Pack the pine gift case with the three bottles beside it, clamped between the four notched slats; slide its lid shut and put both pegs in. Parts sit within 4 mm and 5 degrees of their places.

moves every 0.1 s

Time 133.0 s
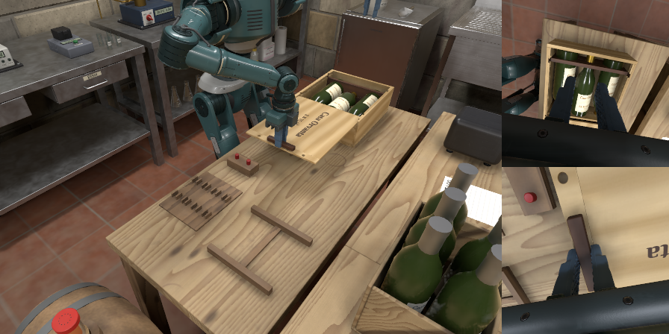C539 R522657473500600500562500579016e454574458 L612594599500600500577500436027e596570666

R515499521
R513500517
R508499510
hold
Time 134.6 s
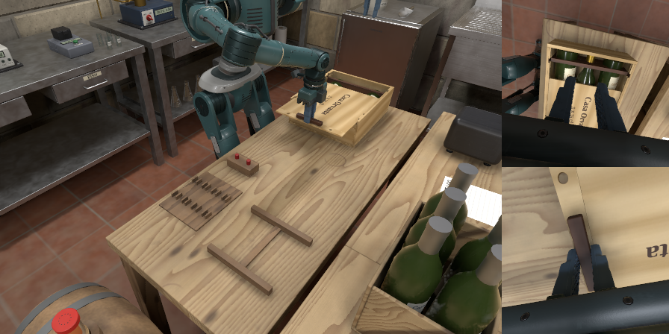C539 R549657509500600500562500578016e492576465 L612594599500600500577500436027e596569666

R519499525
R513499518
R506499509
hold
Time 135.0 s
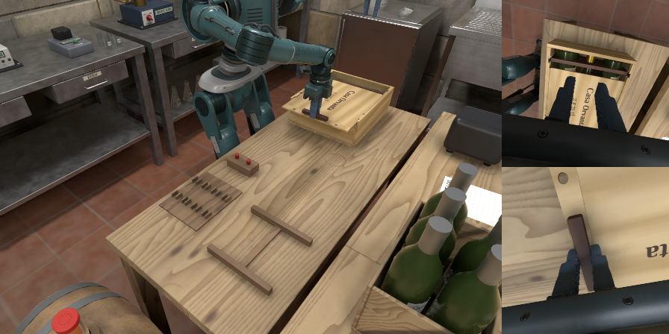C539 R554657515500600500562500579016e500577469 L612594599500600500577500436027e596569666

hold
R504498506
R510498513
R515498519
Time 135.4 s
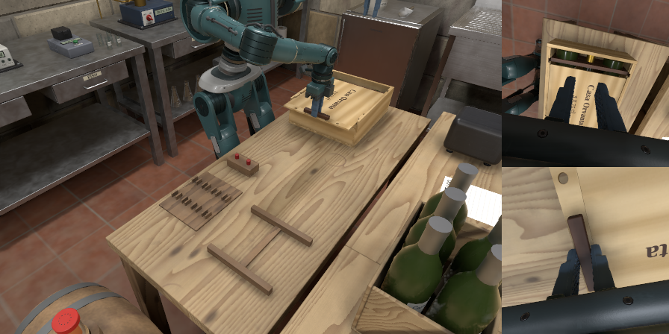C539 R557657518500600501562500579016e502577471 L612594599500600500577500436027e596569666

R516498522
R515498520
R512498516502500498500
R509498512
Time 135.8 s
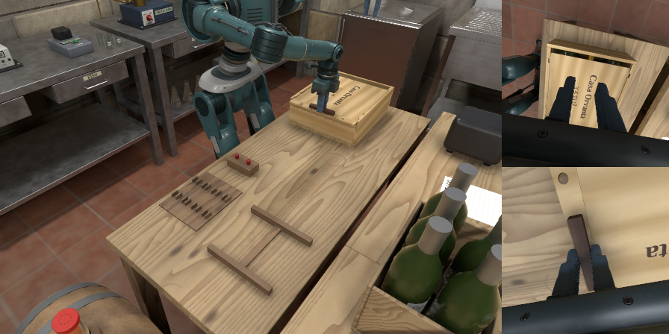C539 R563656525500600501562499579016e509579476 L612594599500600500577500436027e596569666

R506498509
R505498507
R504498506
R503498504
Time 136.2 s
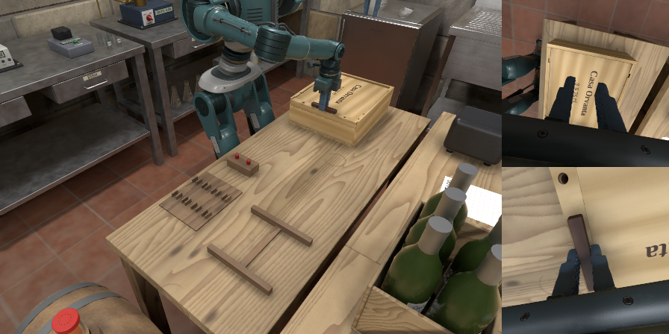C539 R565656528500600501562499579016e512579478 L612594599500600500577500436027e596569666

hold
hold
hold
R500499501500500500516
hold
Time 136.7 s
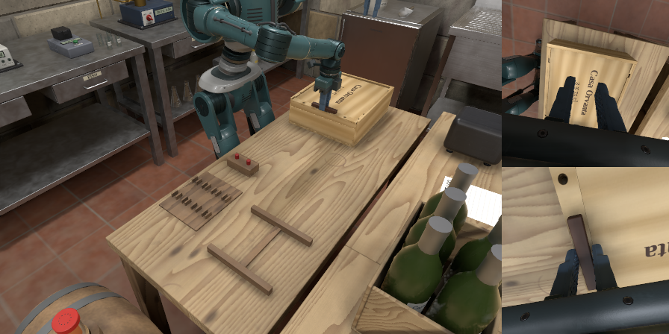C539 R565656529500600501561499579023e512579479 L612594599500600500577500436027e596569666

hold
hold
R500496499
R500487499
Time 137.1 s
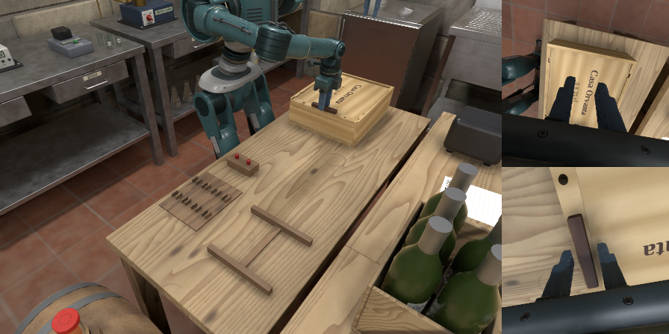C539 R565656528501600501562499579032e512579479 L612594599500600500577500436027e596569666

R499476499
R498468499500501500500e496479497
R489473491500505500500
R473488476500512501500
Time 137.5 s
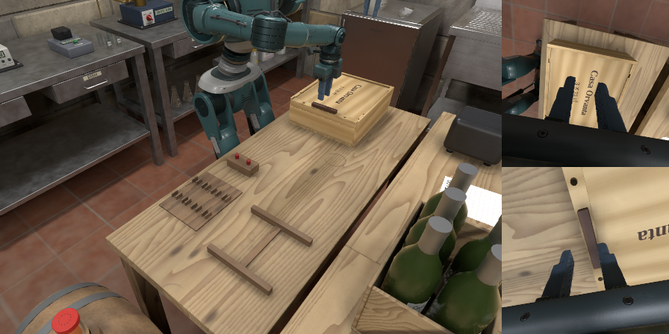C539 R561644526501600501566499575032e509572476 L612594600500600500577500436027e596570666

R461502465500517501500
R456510462500519500500
R455513462499520500500
R456513462499520501500
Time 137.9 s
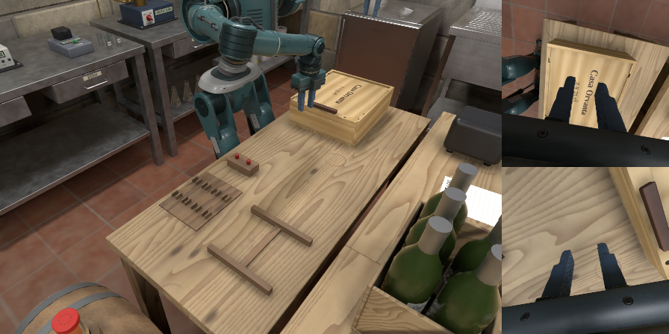C539 R543648510501600500584499554032e489572464 L612594599500600500577500436027e596570666

R457513462500520501500e447501482
R456513462500520501500
R456513462500520501500
R455513462499520501500
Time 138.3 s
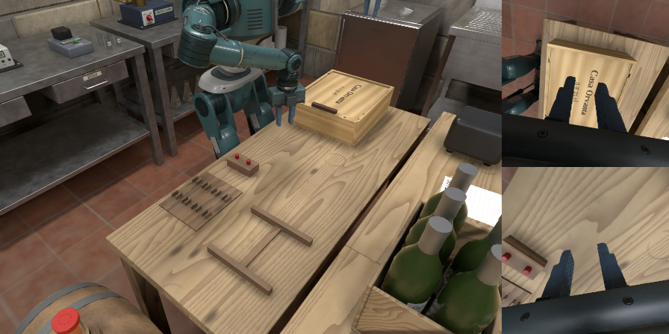C539 R523653493501600501597499526032e465573458 L612594599500600500577500436027e596569666

R456513462499519501500
R456513462500519501500
R458512463500519500500
R462511466499517500500
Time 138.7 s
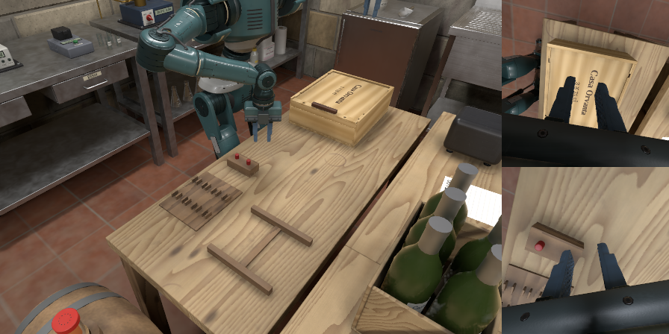C539 R505659478501600500600499498032e439577460 L612594599500600500577500436027e596569666

R469509473499514501500e465501510
R478506481500510501500e477500509
R487503488500506500500e486501506
R494502495e495500502
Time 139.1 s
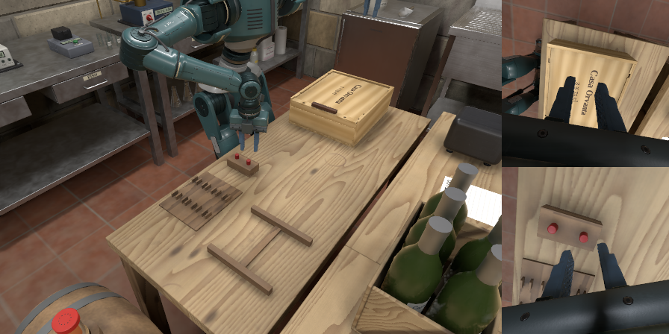C539 R496661470500600500599500485032e427578464 L612594599500600500577500436027e596569666

hold
hold
hold
R500511501
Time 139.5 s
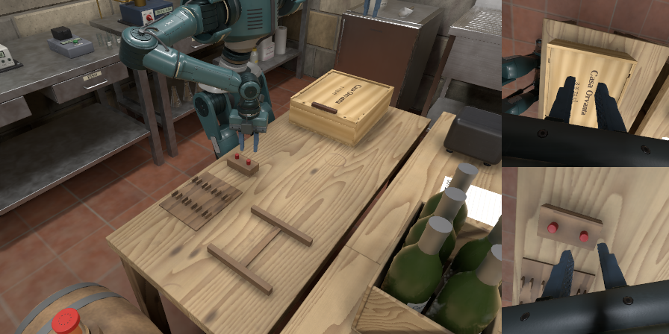C539 R496661470500600500599500485032e427577464 L612594599500600500577500436027e596569666

R500522502
R500526502
R500524502
R500520501
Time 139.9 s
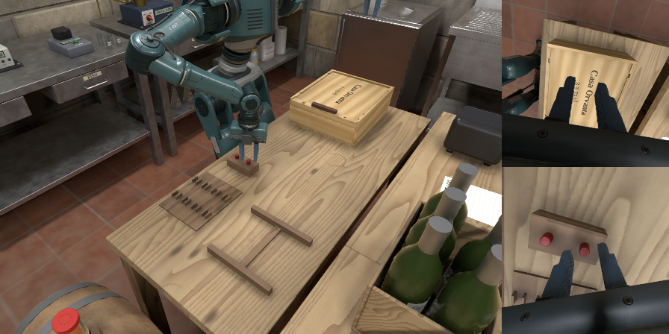C539 R496672471500600500599500485032e431580463 L612594599500600500577500436027e596569666

R500516500
R500510500
hold
hold
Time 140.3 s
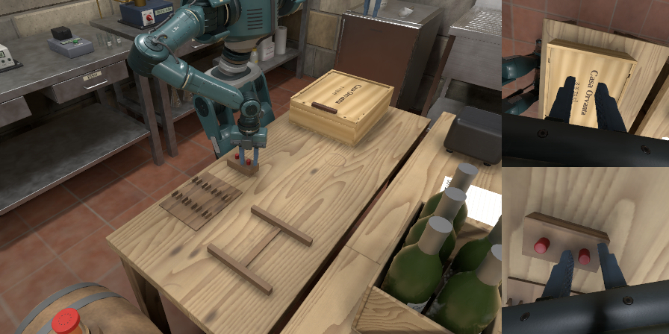C539 R496676471500600500599500485032e433581462 L612594599500600500577500436027e596569666

R500499500500500500468
hold
R500500500
hold
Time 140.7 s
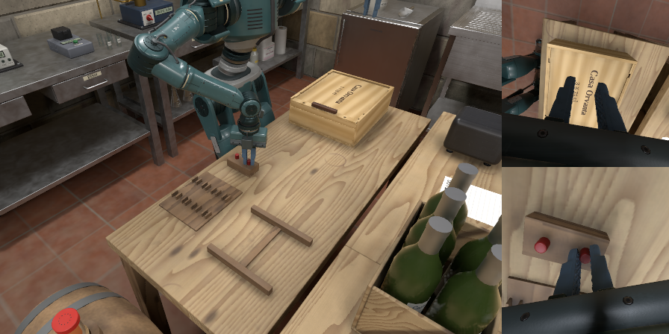C539 R496675471500600500599500485013e433581462 L612594599500600500577500436027e596569666

hold
hold
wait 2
R500490500
R500480500
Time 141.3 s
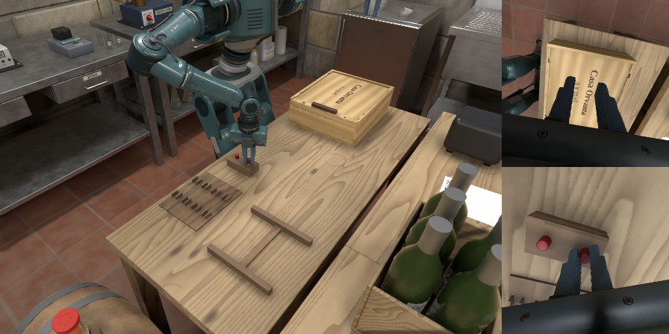C539 R496673471500600500599500485013e432581462 L612594599500600500577500436027e596569666

R500473500
R502471502
R513469507
R526468513e521490491
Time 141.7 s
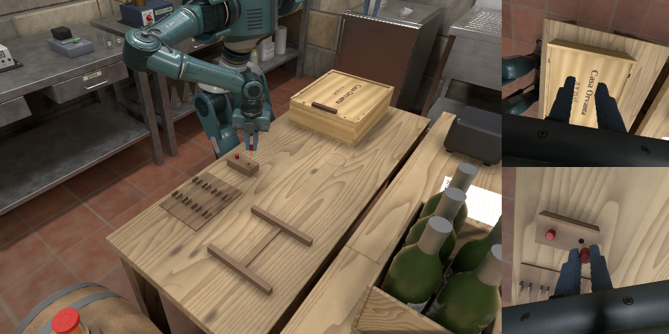C539 R500660473500600500599500485013e429578463 L612594599500600500577500436027e596569666

R540475520e541488487
R549483525
R553488528
R555488529
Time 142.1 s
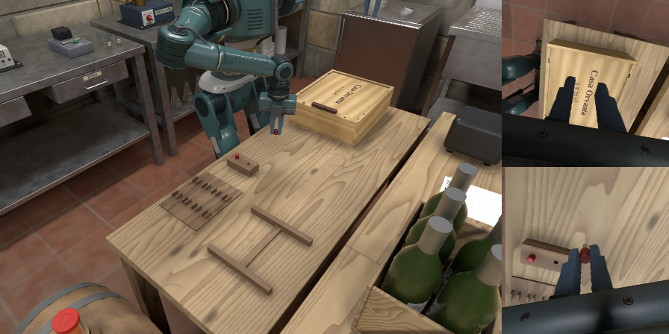C539 R521652484500600500599500485013e451574458 L612594599500600500577500436027e596569666

R554488528e563493501
R554488528e562492507
R554487528
R554487528
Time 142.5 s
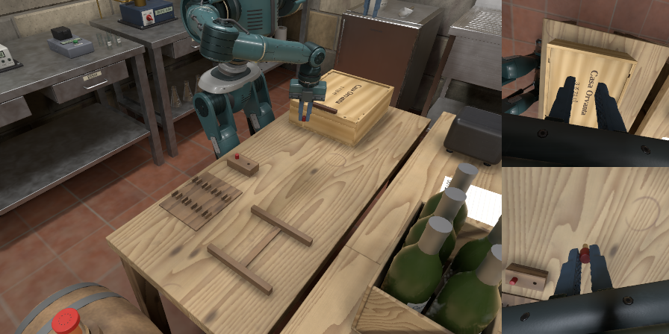C539 R544647496500600500599500485013e478571460 L612594599500600500577500436027e596570666

R554488528
R554488529
R553488528
R553489528
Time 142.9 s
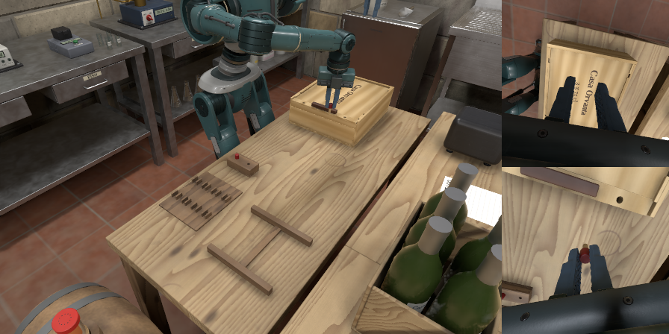C539 R568642507500600500599500485013e501571470 L612594599500600500577500436027e596570666

R547496525
R538504521
R522513511
R509517503
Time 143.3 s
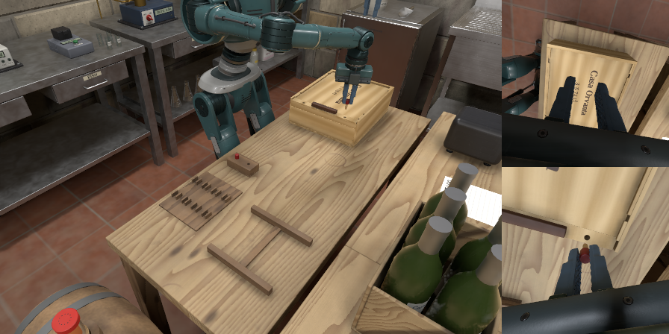C539 R581644515500600500599500485013e515574482 L612594599500600500577500436027e596570666

R501513499
R500505499500500500500
hold
hold
hold
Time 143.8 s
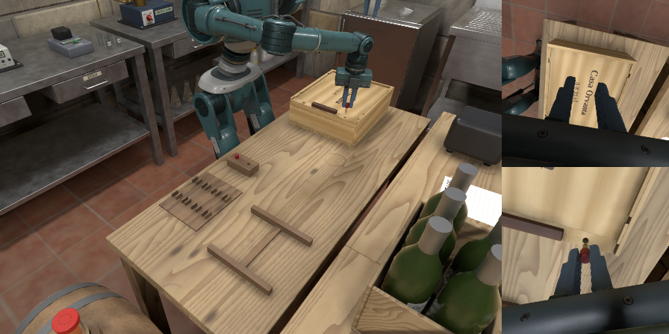C539 R582647515500600500599500485013e516576482 L612594599500600500577500436027e596570666

R499502500
R500505500
R500506499
R500506499
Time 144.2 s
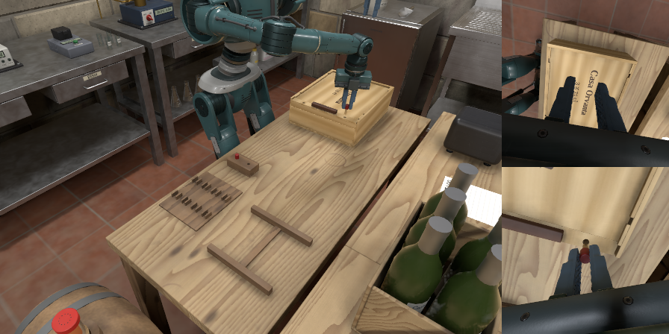C539 R582648515500600500599500485013e516577482 L612594599500600500577500436027e596570666

R500505499
R500505500
R500505500
R500506500
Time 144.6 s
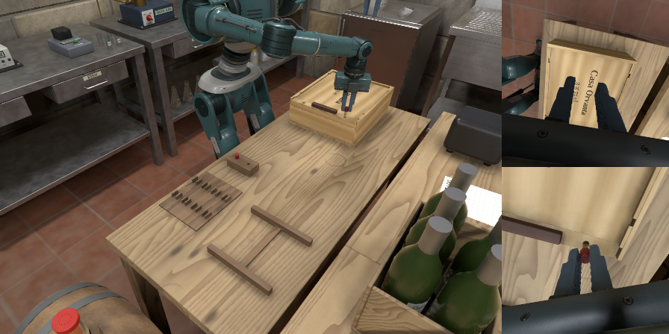C539 R581650514500600500599500485013e516578483 L612594599500600500577500436027e596570666

R500506500
R500506500
R500505500
R500505500
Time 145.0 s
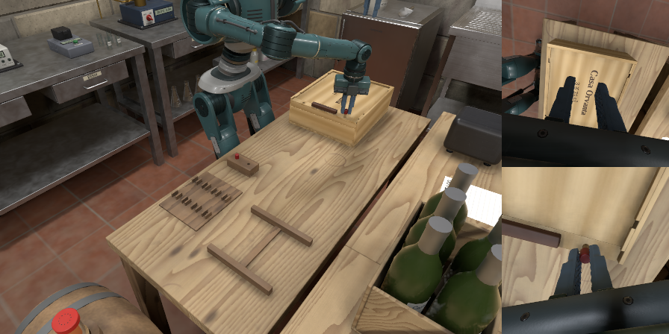C539 R581653514500600500599500485013e516579483 L612594599500600500577500436027e596570666

R500506500
R500506500
R500506500
R500505500
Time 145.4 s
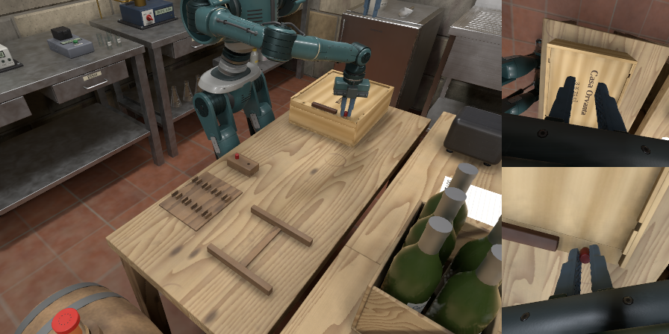C539 R582655514500600500599500485013e516580483 L612594599500600500577500436027e596570666

R500505500
R500505500
R500504500
hold
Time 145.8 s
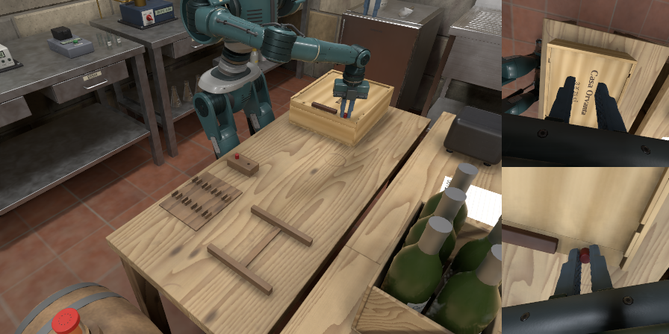C539 R582657514500600500599500485013e516581483 L612594599500600500577500436027e596570666

hold
R500500500
hold
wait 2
R501500500500500500513
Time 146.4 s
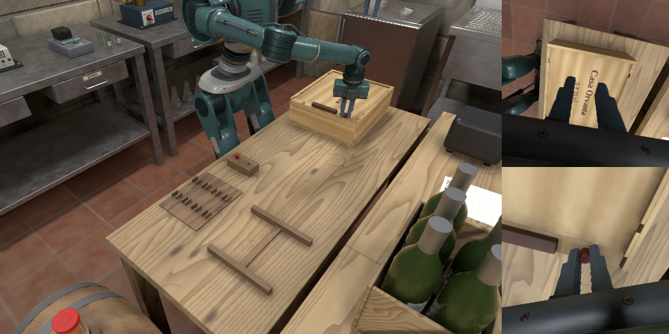C539 R582657514500600500599500485013e516581483 L612594599500600500577500436027e596570666

hold
hold
hold
R499497500
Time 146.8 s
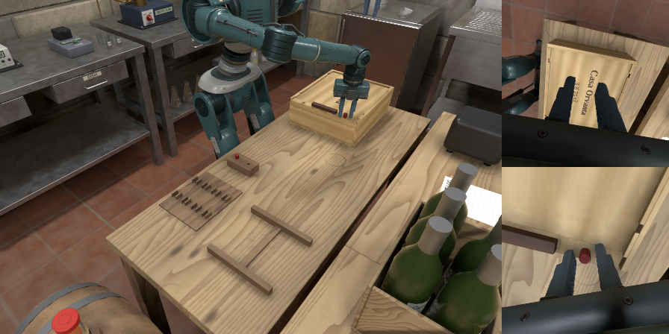C539 R582657514500600500599500485026e517581483 L612594599500600500577500436027e596570666

R499489500
R500481500
R500475500
R494475498500499500506
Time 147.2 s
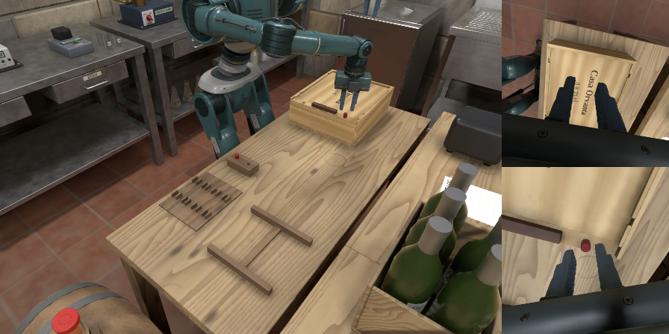C539 R582649514500600500599500485026e516577482 L612594599500600500577500436027e596570666

R481481493500497500500
R467491487500495500500
R454501481500493500500
R447509478500492500500
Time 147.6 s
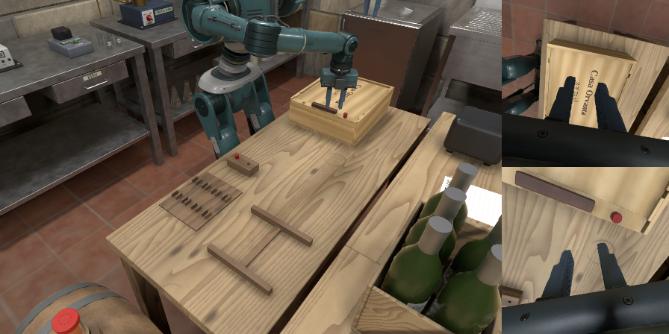C539 R566645508501600500600499493032e505573473 L612594599500600500577500436027e596570666

R443511478500491501500
R443512478500491501500
R444511478500491500500
R443512478500491501500e445501482
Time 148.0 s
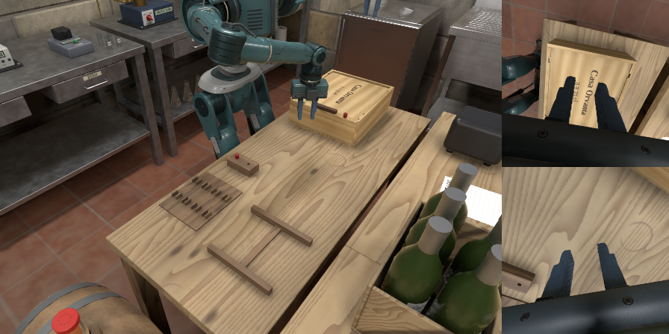C539 R541650499501600500600499507032e483574461 L612594599500600500577500436027e596570666

R443511478500491501500e444499487
R444511478500491501500
R444511478500491500500
R443512478500491500500
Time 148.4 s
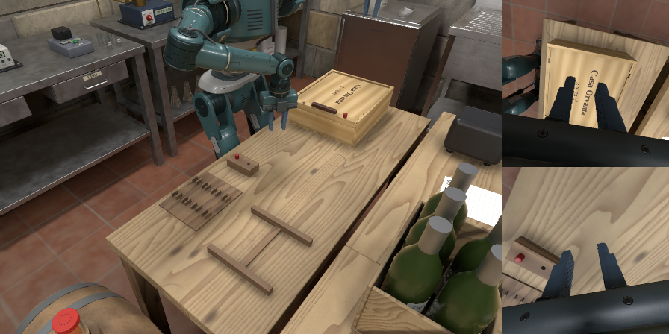C539 R516655490501600500598499520032e457575457 L612594599500600500577500436027e596570666

R443511478500491501500
R445511479500491501500
R449510480500492501500
R456509483500493500500
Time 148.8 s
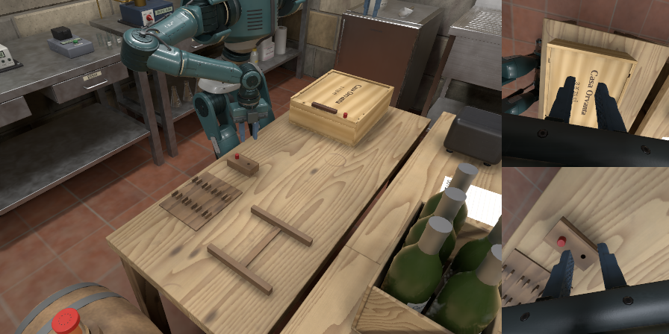C539 R493660481500600500595500532032e428578464 L612594599500600500577500436027e596570666

R468507487499495500500
R480504492499497501500
hold
R498500499
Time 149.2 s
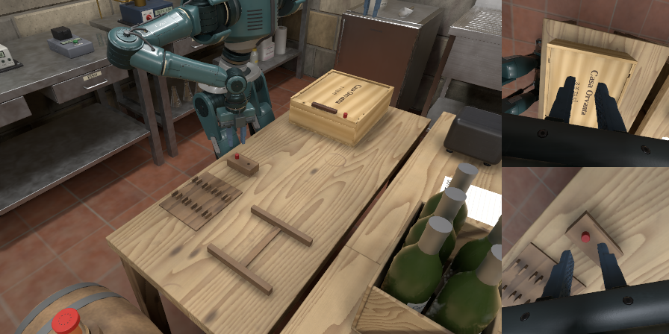C539 R486661479500600500593500536032e417579470 L612594599500600500577500436027e596570666

hold
hold
R500512500
R500523501
R500526501
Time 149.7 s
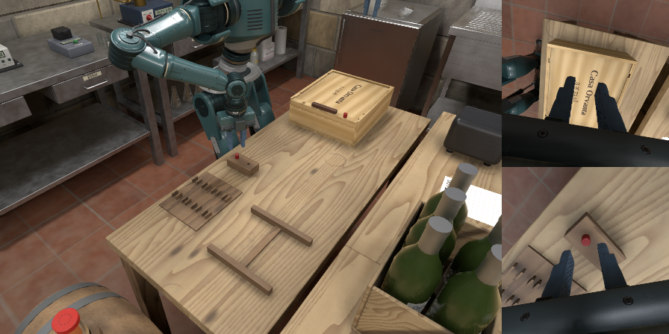C539 R486666479500600500593501536032e419580469 L612594599500600500577500436027e596570666

R500523501501500499500
R500520501
R500516500
R500509500
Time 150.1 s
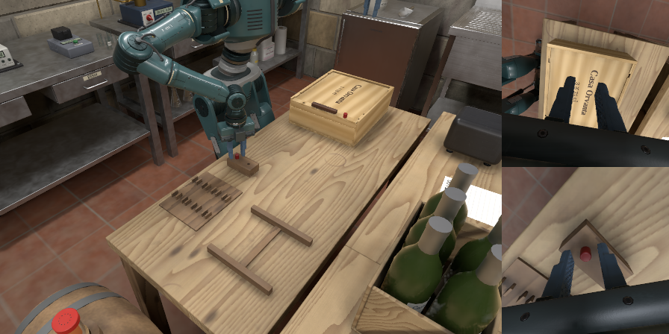C539 R486675479500600501593500536032e422581467 L612594599500600500577500436027e596570666

R500503500
hold
R500500500500500500468
hold
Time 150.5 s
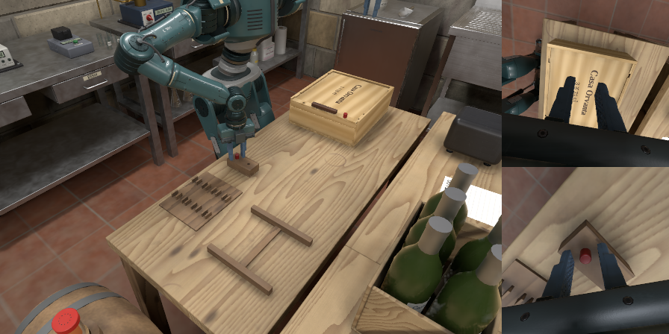C539 R486676479500600500593500536027e423582466 L612594599500600500577500436027e596570666

hold
hold
hold
hold
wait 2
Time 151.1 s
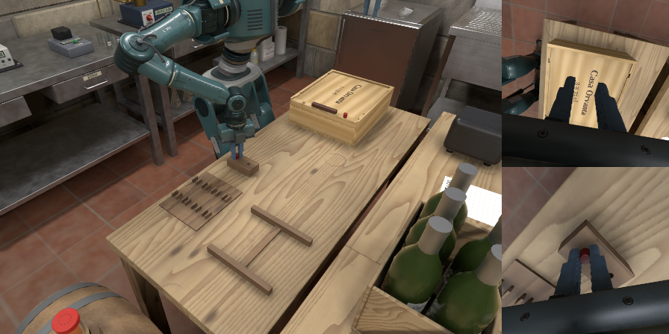C539 R486676479500600500593500536013e423582466 L612594599500600500577500436027e596570666

R500490500
R500479500
R500472500
R502469500
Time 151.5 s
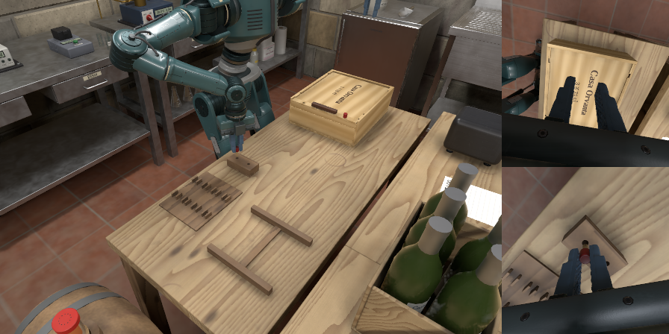C539 R486666479501600500593499536013e419580469 L612594599500600500577500436027e596570666

R512463499
R523458498
R536458498
R546462498e545485479 Le500501500
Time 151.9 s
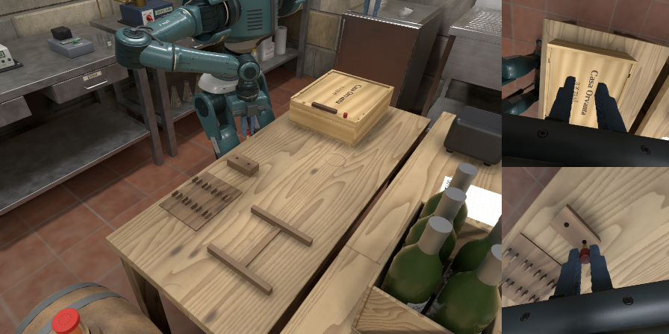C539 R498649478500600501593499536013e423578466 L612594599500600500577500436027e596570666

R552465502
R554468507499500500500
R554474516
R554480524
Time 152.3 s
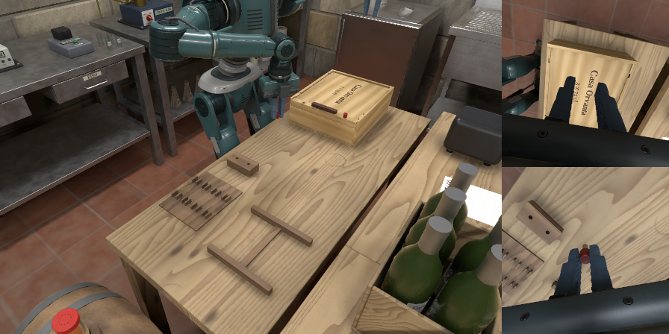C539 R521636483500600500593500536013e448570459 L612594599500600500577500436027e596570666

R552487533
R548494540e564490505
R544499546e562492510
R539501550e558496514
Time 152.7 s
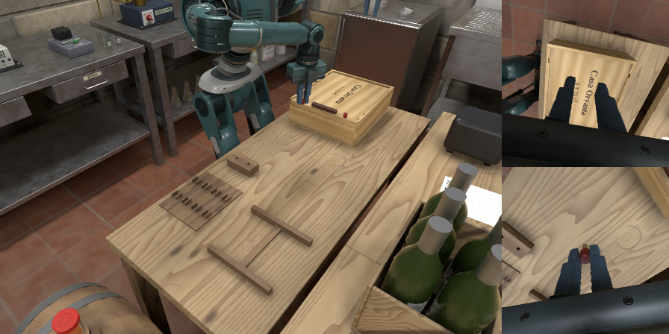C539 R541634500500600499593500536013e476566460 L612594599500600500577500436027e596570666

R529504554e554499518
R520505559e550500521
R510507561e545502523
R501510560e541503525
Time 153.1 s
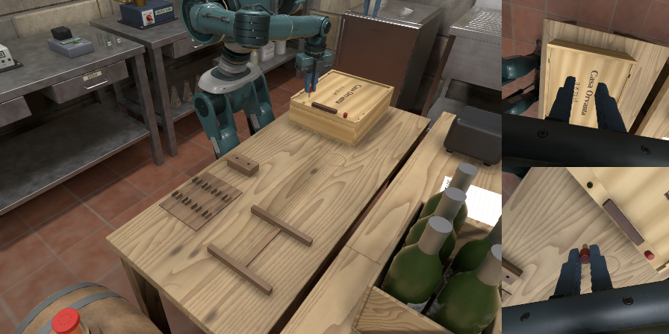C539 R549636525500600499593500536013e498566469 L612594599500600500577500436027e596570666

R497514553
R497518543501500500500
R498522525
R499521509
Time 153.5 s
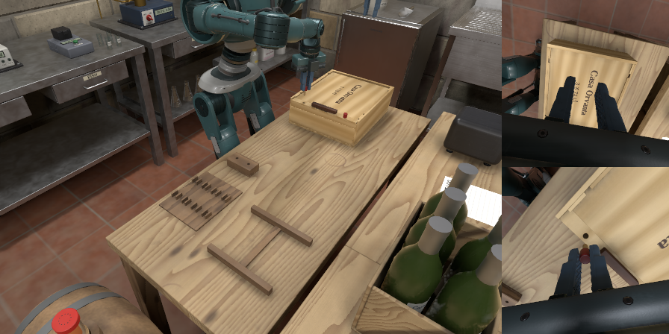C539 R548645541500600500593500536013e511570478 L612594599500600500577500436027e596570666

R500512500
R500504499
hold
R500500500
hold
R500502500
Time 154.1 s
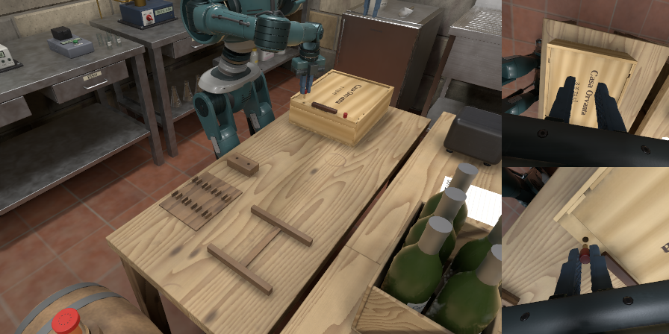C539 R548647541500600500593500536013e511572478 L612594599500600500577500436027e596570666

R500505500
R500506501
R500506501
R500506501
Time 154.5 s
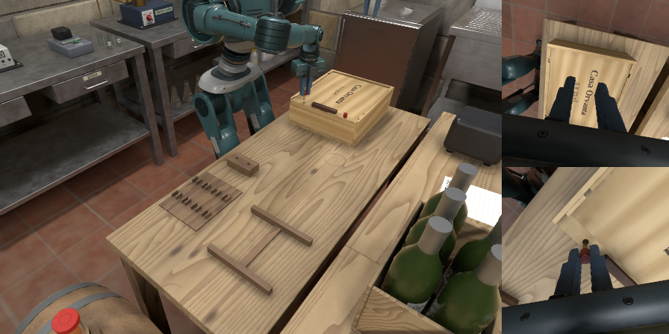C539 R548649541500600500593500536013e512573478 L612594599500600500577500436027e596570666

R500506501
R500505500
R500505500
R500506500
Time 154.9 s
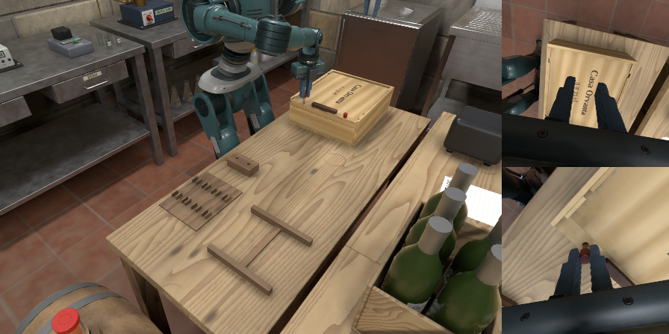C539 R548651541500600500593500536013e512575479 L612594599500600500577500436027e596570666

R500506500
R501506500
R500505500
R500505500
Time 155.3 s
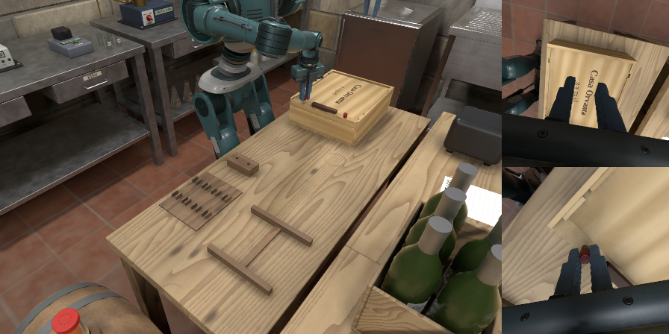C539 R548654541500600500593500536013e513576479 L612594599500600500577500436027e596570666

R500506501
R500506501
R500506501
R500506500
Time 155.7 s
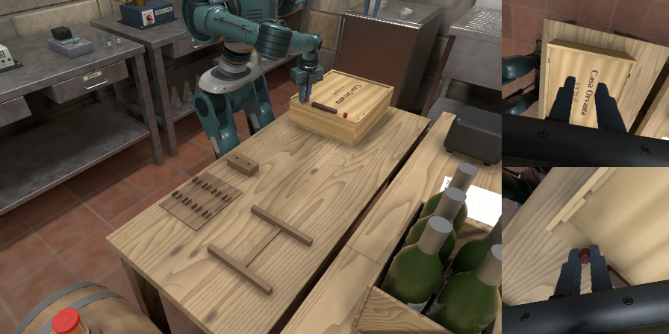C539 R548656541500600500593500536013e513578479 L612594599500600500577500436027e596570666

R500506500
hold
R500500500
hold
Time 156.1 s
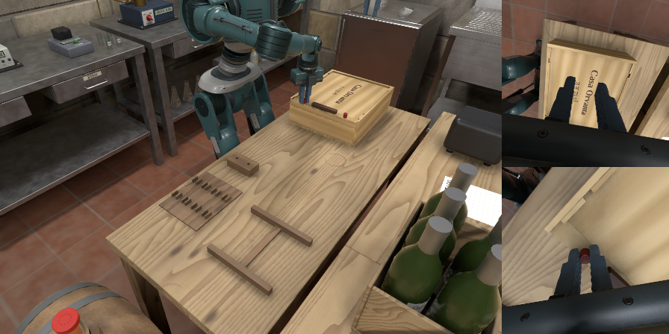C539 R548657541500600500593500536013e513578479 L612594599500600500577500436027e596570666

hold
hold
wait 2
R500500500500500500513
hold
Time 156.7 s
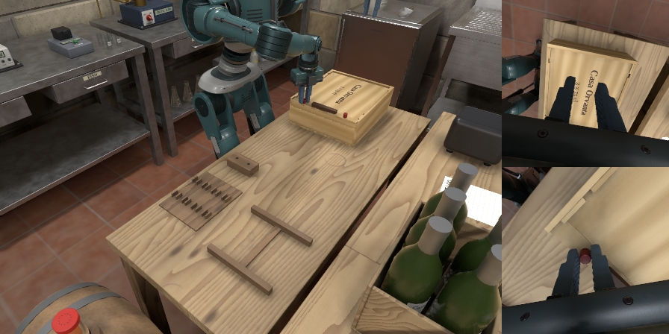C539 R548657541500600500593500536020e513578479 L612594599500600500577500436027e596570666

hold
hold
hold
R500495501
R500486500
